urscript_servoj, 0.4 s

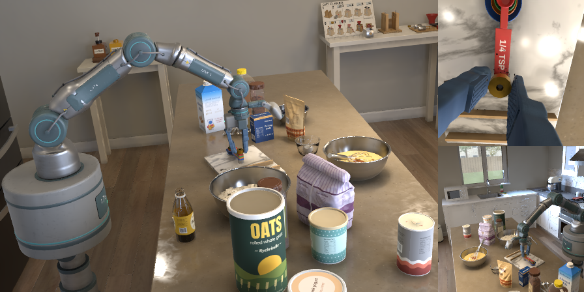R joints -10 52 73 1 54 95, 701 124 66, 1 1 -100, 100 9 1, 26. Torso joints 272. Base. Camera 619 -1702 853, -1 92 -39, 99 -4 -10
servoj([-0.1797, 0.9121, 1.2726, 0.0092, 0.9395, 1.6512])
rq_move(180)
set_torso([0.272])
set_base([0.000, 0.000, 0.0000])

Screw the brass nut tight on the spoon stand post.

servoj([-0.1736, 0.9109, 1.2763, 0.0029, 0.9443, 2.0617])
rq_move(210)
set_base([0.000, 0.000, -0.0003])
